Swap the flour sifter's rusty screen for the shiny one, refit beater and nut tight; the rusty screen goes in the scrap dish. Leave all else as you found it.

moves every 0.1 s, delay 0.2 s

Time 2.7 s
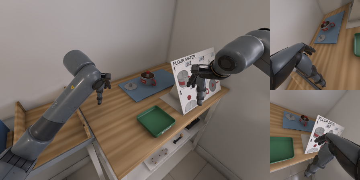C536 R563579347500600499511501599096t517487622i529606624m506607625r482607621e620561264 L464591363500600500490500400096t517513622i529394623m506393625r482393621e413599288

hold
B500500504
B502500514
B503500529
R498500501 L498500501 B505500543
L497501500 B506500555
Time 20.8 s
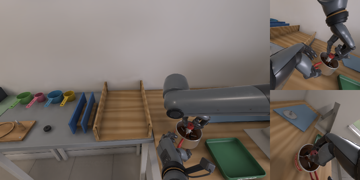C536 R559606328500600500600500499017t518529623i525561625m506563624r486543556e604534279 L542609310567557548558500419045t517484623i526422624m506422625r487460567e447625266

R500502500500500500500e497493500
R500502499e498496500
R500502499
R500502500
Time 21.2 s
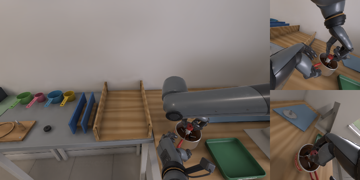C536 R559608329500600500600500498017t518529623i525561625m506563624r486543556e603532280 L542609310567557548558500419045t517484623i526422624m506422625r487460567e447625266

R500502500t505538482m500481490
R500502500
R500502499
R500502499
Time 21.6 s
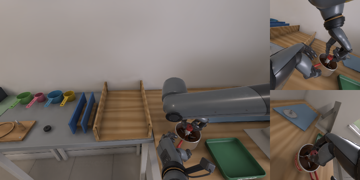C536 R559610329500600500600500498017t518529623i525561625m506563624r486543556e602532280 L542609310567557548558500419045t517484623i526422624m506422625r487460567e447625266

R500504499
R500499500
hold
R500499500
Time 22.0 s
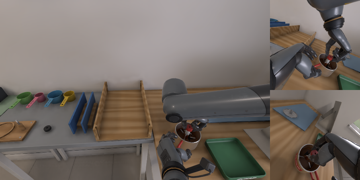C536 R559610329500600501600500498017t518529623i525561625m506563624r486543556e603532280 L542609310567557548558500419045t517484623i526422624m506422625r487460567e447625266

hold
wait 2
L500509504t500496500i500503500m500504500
L501519508500499500500t500490500i499509500m500510500
L502522508t500488500i499511500m500512500
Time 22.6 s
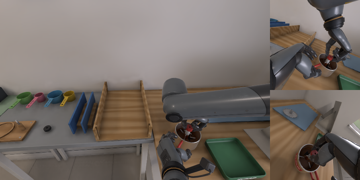C536 R559610329500600500600500498017t518529623i525561625m506563624r486543556e602532280 L542610310567557548558500418045t517484623i526422624m506422625r487460567e446625266

Rt504538483m500481491 L502520505t500493500i499508500m500504500
L501513503t501494499i500502500m500503499r500500499
L501506501t500501500i500501500m500502500r500499500
Lt500498500i500503500m500504500
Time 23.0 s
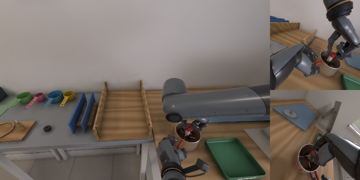C536 R559609329500600500600500498017t517529623i525561625m506563624r486543556e602532280 L543619313566557548559500419024t517473623i525433624m506432625r487460567e444626265

Lt500495499i500504499m500503499r500500499
Lt502483496i499509498m500507497r500500497
Lt500501500i500499500m500500501r500501500
Lt501496499i500502500m500503500r500500499
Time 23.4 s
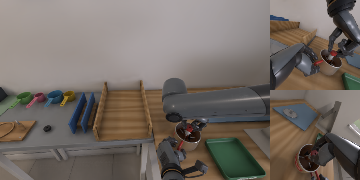C536 R559609329500600500600500498017t517529623i525561625m506563624r486543556e602532280 L543619314566557548559500419017t517470623i525436624m506436624r487459566e444626265

Lt500496499i500501500m500502500r500500497
Lt500496499r500500497
Lt499506502i500498501m500497501r500500503
Lt499508502i500497501r500500504
